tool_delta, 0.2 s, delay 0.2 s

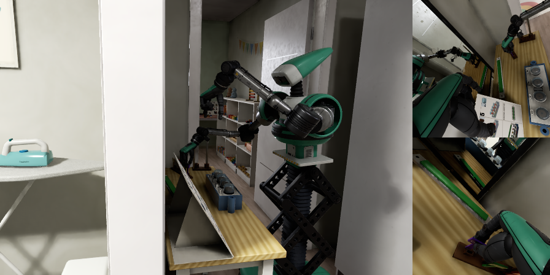R -102 468 1645, 0 100 -1, -89 0 -45, 0, tips 15 37 124, 24 50 126, 7 52 126, -10 40 61, -21 39 56. L 31 125 1206, 0 100 0, 69 0 -72, 48, tips 15 -4 124, 15 -90 125, 6 -44 74, -10 -41 66, -22 -40 60. Base. Camera 549, 0 18 98, 100 -3 0

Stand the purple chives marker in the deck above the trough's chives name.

R549491449500499510500t501511496i498493497m499495497r500500497l500501497 L500500500500500500499t500500500i500500500m500500500r500500500l500500500 B500500500
